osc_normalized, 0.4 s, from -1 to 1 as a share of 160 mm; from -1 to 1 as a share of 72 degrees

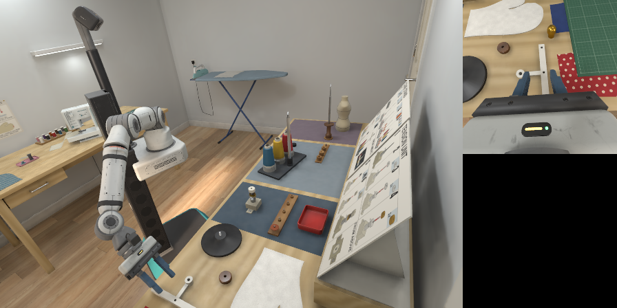R -250 -759 867, 29 -64 -71, -91 -40 0, 42. Base. Camera -280 -1284 1493, 46 75 -48, 80 -58 -15

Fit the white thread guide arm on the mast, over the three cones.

[-0.019, -0.005, -0.006, -0.002, 0.000, -0.003, 0.24, 0.000, 0.000, 0.000]
